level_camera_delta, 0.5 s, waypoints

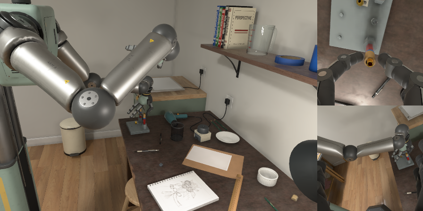R -49 166 944, -35 25 90, 89 38 24, 126, tips 0 -75 145, 23 74 147, 0 74 147, -23 74 147. L -77 629 1374, -8 99 15, 90 1 44, 20, tips 0 20 145, 23 -102 129, 0 -17 146, -23 -100 132. Base. Camera 1520, 1 38 92, 100 -3 0

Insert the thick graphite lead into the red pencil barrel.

R499500500500500500500 L484501525524548492496t500498500i500499499m500500501r500499499 B500500500
